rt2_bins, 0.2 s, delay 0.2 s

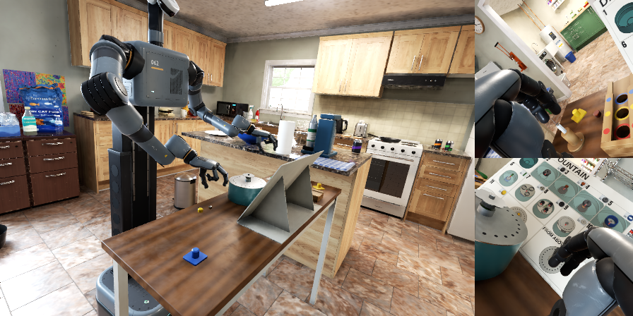R 411 16 109, 28 20 -94, 89 32 34, 68, tips 17 4 124, 27 89 125, 6 89 124, -13 40 67. L 433 459 201, 36 23 -90, -83 -36 -42, 50, tips 17 -14 124, 27 -80 125, 6 -80 125, -13 -40 66. Camera 955 -721 451, -51 83 -24, 84 54 9

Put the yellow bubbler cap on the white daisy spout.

0 125 115 110 114 148 129 74 128 128 128 128 128 128 128 128 128 128 128 128 128 128 128 128 128 128 122 128 128 128 128 128 128 128 128 128 128 128 128
